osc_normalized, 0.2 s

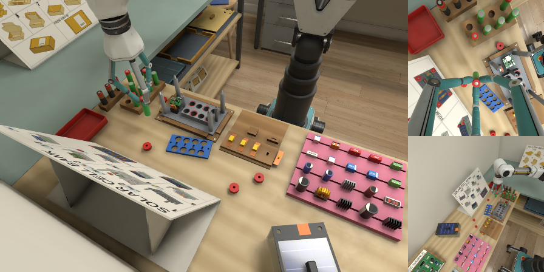R 595 -344 948, 0 0 -100, -51 86 -1, 13, tips 0 -13 199, 12 7 199, -11 6 199. Base. Camera 939 54 1409, -52 -32 -79, -45 89 -7

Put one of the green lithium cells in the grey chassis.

[-0.158, 0.304, 0.011, 0.004, -0.009, 0.232, 1.00, 0.000, 0.000, 0.000, 0.000, 0.000, 0.000, -0.002, 0.010, 0.002, 0.000, 0.000, 0.000]
